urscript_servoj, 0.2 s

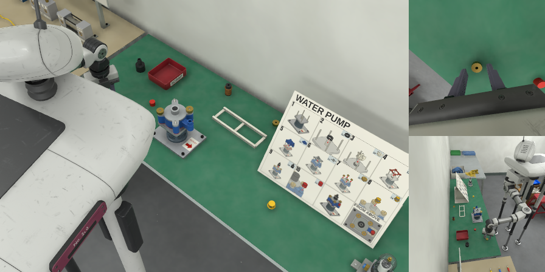R joints -88 83 97 97 98 85 117, 640 330 34, -2 0 -100, 80 -59 -1, 42. Torso joints 667. Base. Camera -206 -543 1250, 55 30 -78, 47 -88 -1
servoj([-1.5435, 1.4491, 1.6919, 1.7003, 1.7066, 1.4826, 2.0355])
rq_move(158)
set_torso([0.667])
set_base([0.000, 0.000, 0.0000])

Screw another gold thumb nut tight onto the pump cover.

servoj([-1.5418, 1.4204, 1.7103, 1.6885, 1.7374, 1.4656, 2.0399])
set_base([0.000, 0.000, -0.0001])
